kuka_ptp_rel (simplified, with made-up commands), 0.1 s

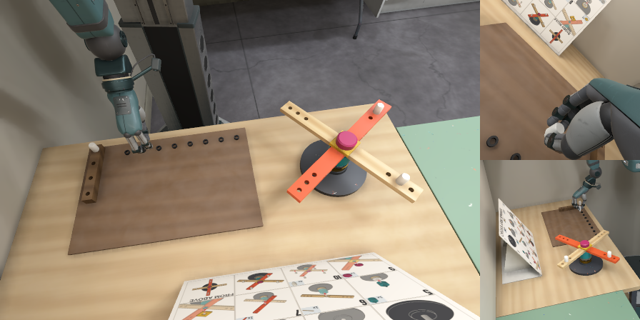R joints -12 59 134 -50 0, 428 95 87, 0 0 -100, 98 22 0, 9, tips 15 33 124, 24 56 125, 6 59 124. Torso joints 820. Base. Camera 774 392 605, -51 -9 -86, -9 99 -5

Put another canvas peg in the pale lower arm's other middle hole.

PTP_REL {A1 -3.50, A2 -0.84, A3 -0.01, A4 0.91, A5 0.24}
GRIP(0.0)
